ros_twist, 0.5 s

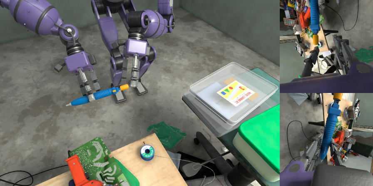R 535 -351 174, 73 2 -68, 66 -27 70, 27. L 539 -184 185, 55 -39 -74, -78 10 -62, 54. Camera 1030 -385 677, -62 30 -73, 44 90 0

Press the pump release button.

right_twist: {linear: {x: 0.000, y: 0.001, z: 0.000}, angular: {x: 0.00, y: 0.00, z: 0.00}}
right_gripper: {position: 0.000}
left_twist: {linear: {x: 0.057, y: -0.004, z: 0.038}, angular: {x: -0.12, y: 0.01, z: -0.24}}
left_gripper: {position: 0.054}
